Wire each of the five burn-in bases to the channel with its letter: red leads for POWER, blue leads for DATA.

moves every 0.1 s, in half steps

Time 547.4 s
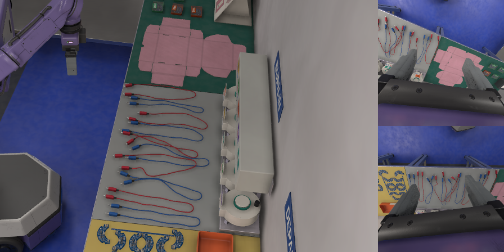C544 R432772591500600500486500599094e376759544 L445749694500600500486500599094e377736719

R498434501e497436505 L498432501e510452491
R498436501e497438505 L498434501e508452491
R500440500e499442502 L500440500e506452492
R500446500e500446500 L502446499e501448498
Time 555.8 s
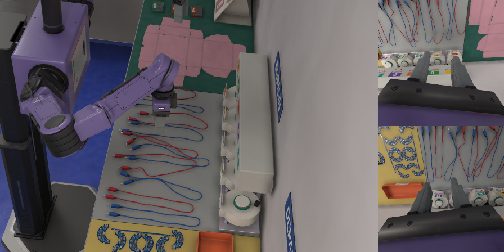C544 R504796549500600500494500600039e442754494 L516769660506600497534501594044e452726719

R552634570502486499500e576538530 L474620608498524494500e475618624
R552634570502486499500e577540535 L476620607498526494500e467626612
R554636569502486499500e579542541 L476622607498526494500e459638600
R554636569499486498500e579546547 L476622607499526496500e450654590
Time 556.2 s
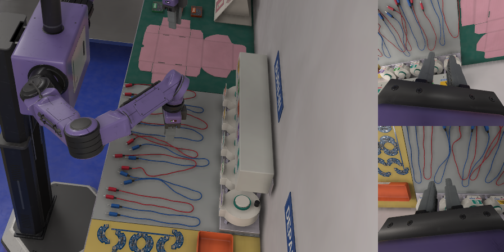C544 R513818560499600500485500599020e456761499 L512789678510599494548500588028e447747739

R552636570499486498500e576554552 L476622607499524496500
R552636570501488498497 L476622609499524496500
R552634568501488498500 L476620607499524496500
R551630566501488498500e562564567 L476616603499524496500
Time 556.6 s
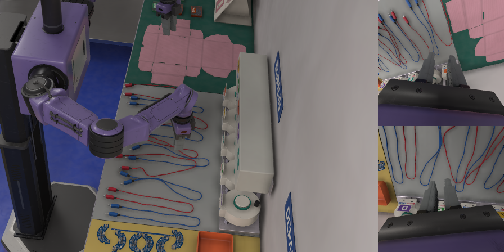C544 R522841572499600500478500598017e469770509 L508810696512599491560500580028e436774750

R546616557499486498500e553562566 L477604590499522496500
R538598549499488498500 L481586577499518498500
R527576534499490498500 L488558552499512498500
R516560520501492498500 L493532531500506500500
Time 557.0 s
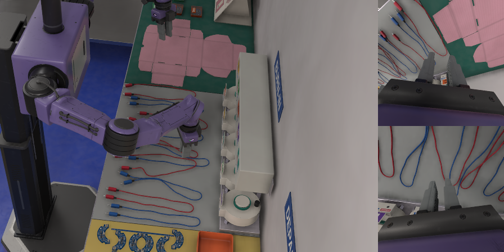C544 R528859581499600499471500596017e477779520 L505825709513598488569500573028e424794750

R508544506 L498514513
R504530501
R502516499
hold
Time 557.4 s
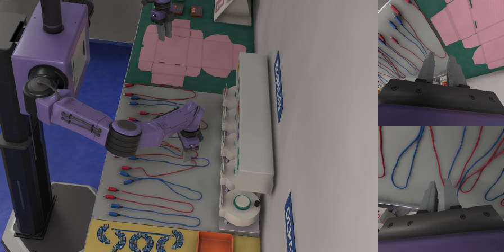C544 R529865582500600500469500595017e478782522 L504827711513598488569500572028e423796749

R500502500 L498500501
hold
hold
R498502499
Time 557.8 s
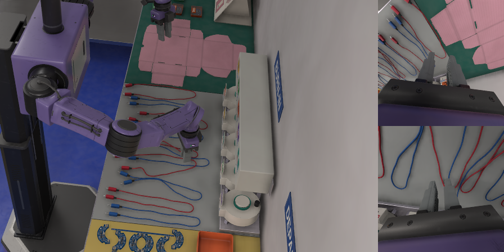C544 R529866582500600500469500595017e478782522 L504827711513598488569500572028e423796749

R498508499
R491522497500504500500e496514495
R486538494500506500500e497526497
R483556493500508500500
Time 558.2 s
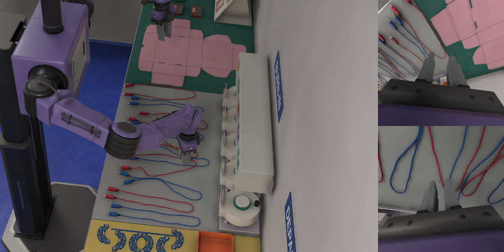C544 R528870581500600500471500596017e477784522 L504827711513598488569500572028e423796749

R483564493500506500500
R488566493
R493556496500502500500
R495540497500502500500
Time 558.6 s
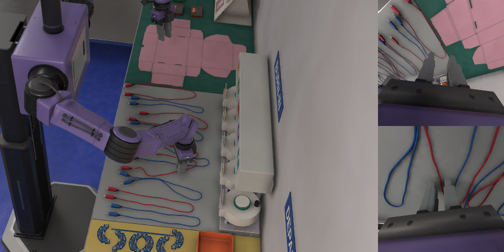C544 R526880580500600500474500596017e477789522 L504827711513598488569500572028e423796749

R498522501
hold
R500504500500500500483
hold
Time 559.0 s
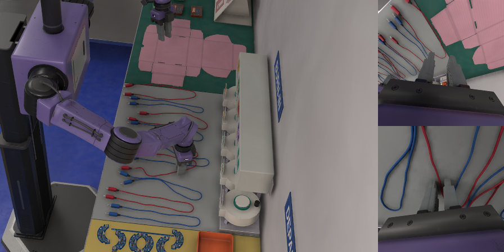C544 R526882581500600500474500597003e477790523 L504827711513598488569500572028e423796749

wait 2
R500498500
R500494500
R500486500e499498496
R500464500e497490490
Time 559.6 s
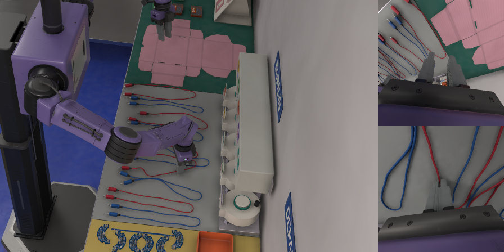C544 R526882581500600500474500597003e477790523 L504827711513598488569500572028e423796749

R502438499
R505404503
R507380504e497436484
R513362509e497434489
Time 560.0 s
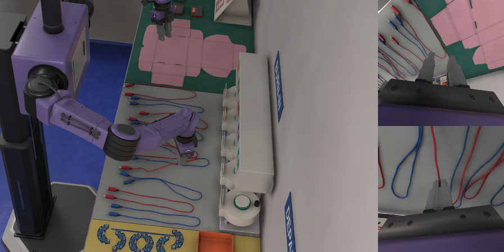C544 R526871581500600500474500597003e477783520 L504827711513598488569500572028e423796749

R516354510e499432498
R518350511e499430502
R518352511e498430507
R520352511e498430513
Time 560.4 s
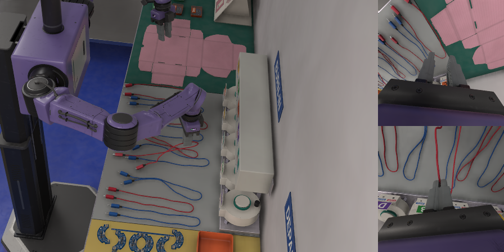C544 R529846582500600500474500597003e476772520 L504827711513598488569500572028e423796749

R520352511e497430518
R520352513e496432522
R519352513e496430528
R520352513e495434533
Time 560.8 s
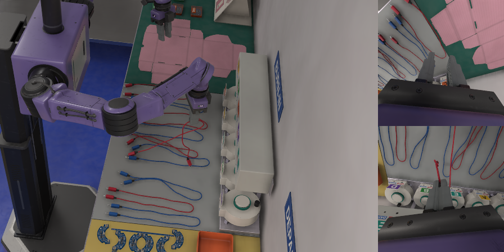C544 R533818585500600500474500597003e476760523 L504827711513598488569500572028e423796749

R520352511e496434541
R520352511e495436545
R518352511e493436552
R518354511e492438559
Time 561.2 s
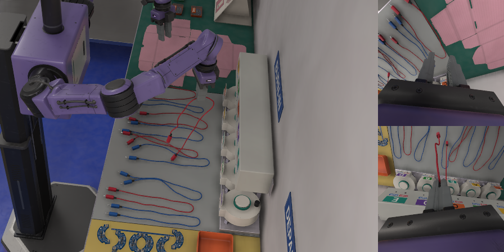C544 R536793586500600500474500597003e475749530 L504827711513598488569500572028e423796749

R516360510e492442565
R513378509e492452563
R508400506e491462555
R505434503
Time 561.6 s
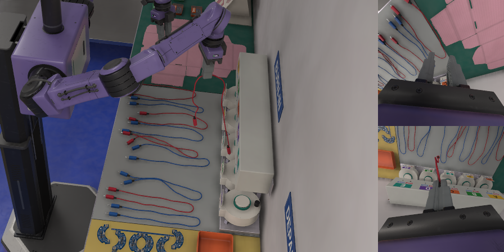C544 R538772588500600500474500597003e473740541 L504827711513598488569500572028e423796749

R502460499
hold
hold
hold
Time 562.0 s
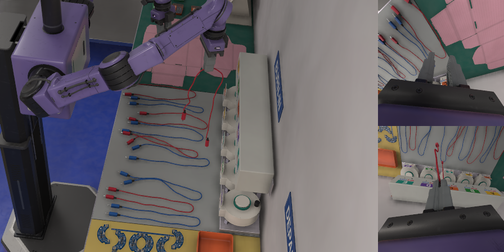C544 R539766588500600500474500597003e473738543 L504827711513598488569500572028e423796749

R500500500
hold
hold
hold
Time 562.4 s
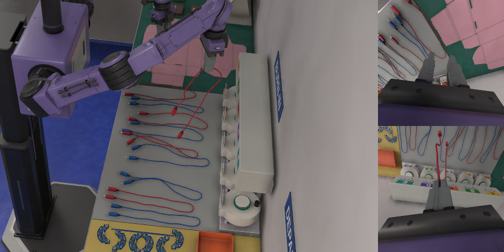C544 R539766588500600500474500597003e473738544 L504827711513598488569500572028e423796749

hold
hold
hold
hold
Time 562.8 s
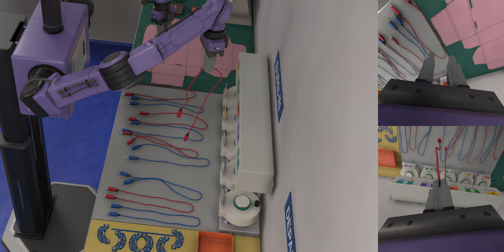C544 R539767588500600500474500597003e473738544 L504827711513598488569500572028e423796749

hold
hold
hold
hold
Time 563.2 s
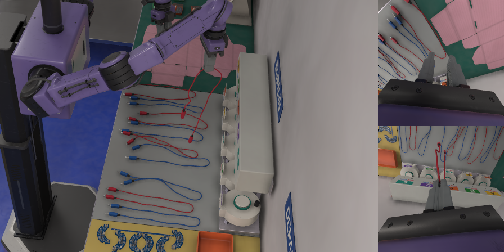C544 R539767588500600500474500597003e473738544 L504827711513598488569500572028e423796749

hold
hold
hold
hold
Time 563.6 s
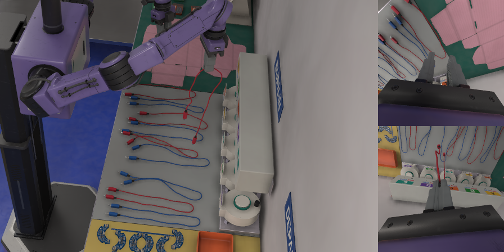C544 R539767588500600500474500597003e473738544 L504827711513598488569500572028e423796749

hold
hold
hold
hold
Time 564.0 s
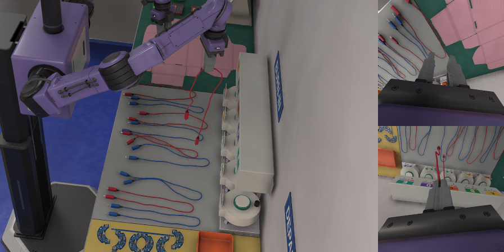C544 R539767588500600500474500597003e473738544 L504827711513598488569500572028e423796749

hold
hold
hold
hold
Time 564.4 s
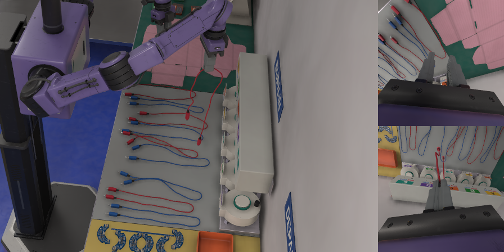C544 R539767588500600500474500597003e473738544 L504827711513598488569500572028e423796749

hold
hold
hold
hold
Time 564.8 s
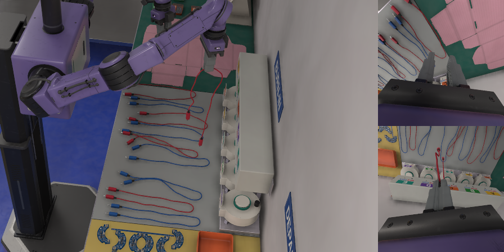C544 R539767588500600500474500597003e473738544 L504827711513598488569500572028e423796749

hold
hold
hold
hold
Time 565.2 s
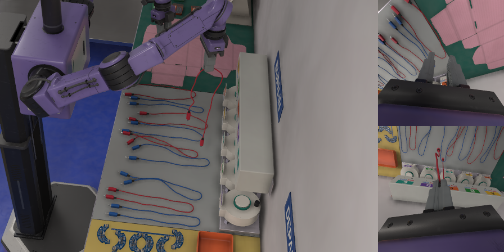C544 R539767588500600500474500597003e473738544 L504827711513598488569500572028e423796749

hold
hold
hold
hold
